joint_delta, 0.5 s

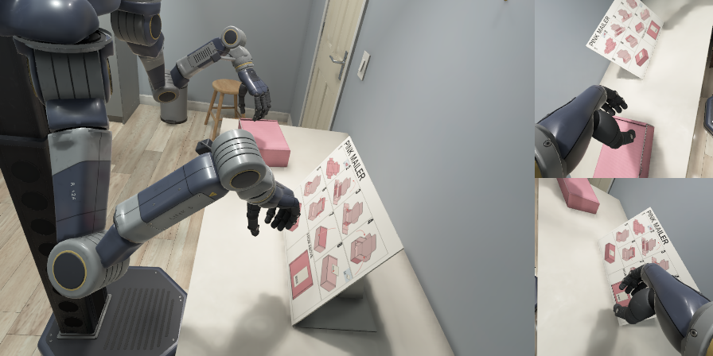R joints 69 37 -51 111 63 -100 -32, 420 -266 202, 1 0 -100, 71 71 1, 30, tips 15 24 124, 21 69 125, 4 69 125, -12 70 122, -27 72 109. L joints 75 40 -58 113 66 -97 -30, 409 263 204, 0 0 -100, -71 71 0, 44, tips 15 -17 124, 21 -76 125, 4 -76 125, -13 -77 121, -27 -79 110. Torso joints 630. Base. Camera 322 -759 660, 15 81 -56, 99 -8 15

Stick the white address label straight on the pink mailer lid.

R498500499501499500502499t500500500i500499500m500500500r500501500l500500500 L501500501498501500497499t500500500i500499500m500500500l500500500 B504391483
